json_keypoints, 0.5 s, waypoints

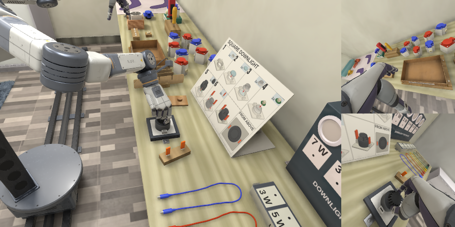R 386 -610 865, 0 0 -100, -20 -98 0, 21, tips 15 22 124, 14 71 125, 7 45 62, -10 43 56, -22 42 51. L 620 -66 1056, 0 0 -100, -100 0 0, 96, tips 15 12 123, 21 -106 124, 4 -106 125, -13 -107 122, -28 -104 102. Base. Camera -83 -1058 1468, 56 49 -67, 68 -73 4
{"right": {"points": [386.1, -609.8, 984.9, 389.9, -590.1, 864.9, 381.8, -630.4, 865.0], "thumb": [14.6, 21.6, 124.2], "index": [14.3, 70.6, 124.9], "middle": [6.7, 45.0, 62.4], "ring": [-10.4, 42.6, 55.5], "little": [-22.1, 42.0, 50.7]}, "left": {"points": [620.3, -65.6, 1176.5, 562.3, -65.7, 1056.5, 678.3, -65.6, 1056.5], "thumb": [15.0, 12.0, 123.1], "index": [21.1, -105.6, 124.2], "middle": [4.0, -106.2, 125.3], "ring": [-12.6, -106.9, 121.5], "little": [-28.2, -104.4, 102.2]}, "base": [0.0, 0.0, 0.000]}

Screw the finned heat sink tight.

{"right": {"points": [388.8, -610.0, 986.9, 388.0, -585.6, 866.9, 389.4, -635.1, 867.0], "thumb": [11.3, 15.1, 123.8], "index": [15.3, 77.4, 125.0], "middle": [6.7, 44.5, 63.8], "ring": [-9.7, 42.1, 56.0], "little": [-21.9, 41.5, 51.6]}, "left": {"points": [621.3, -66.8, 1175.8, 563.2, -66.7, 1055.8, 679.2, -66.6, 1055.7]}, "base": [0.2, 0.3, 0.000]}
